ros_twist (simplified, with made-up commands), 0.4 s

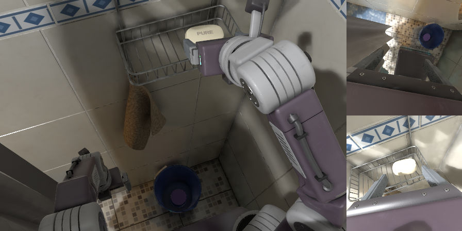R 415 -150 1244, 76 -12 -64, -16 -99 0, 94. L 334 173 760, 0 0 -100, 0 -100 0, 110. Camera 73 57 1689, 43 -16 -89, -33 -94 0

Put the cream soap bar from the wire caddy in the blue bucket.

right_twist: {linear: {x: 0.032, y: -0.009, z: -0.015}, angular: {x: 0.00, y: -0.03, z: 0.00}}
right_gripper: {position: 0.094}
left_twist: {linear: {x: 0.001, y: 0.000, z: 0.000}, angular: {x: 0.00, y: 0.00, z: 0.00}}
left_gripper: {position: 0.110}
